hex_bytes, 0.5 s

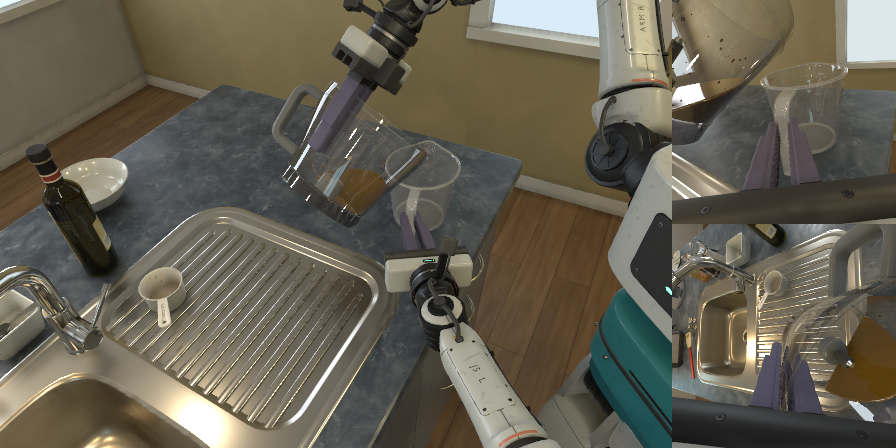R -49 421 634, -60 75 -30, 51 64 58, 8. L 96 601 644, -6 17 98, 100 2 6, 11. Camera 689, -4 68 73, 100 6 0

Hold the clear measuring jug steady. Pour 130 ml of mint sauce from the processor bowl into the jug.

79B80477E89F844840FFF8007FF7FF800800800FFF
